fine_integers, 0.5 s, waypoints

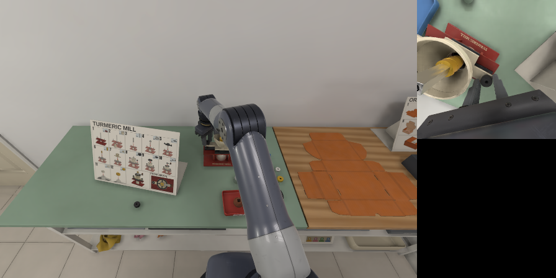R 639 235 131, 1 0 -100, -79 61 0, 30. Base. Camera 22 163 780, 70 7 -71, 11 -99 0
63898,23521,13144,-13907,28106,-9,2965,0,0,0

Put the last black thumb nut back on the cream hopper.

62091,24154,20911,-16100,26896,-7,2965,1,11,0
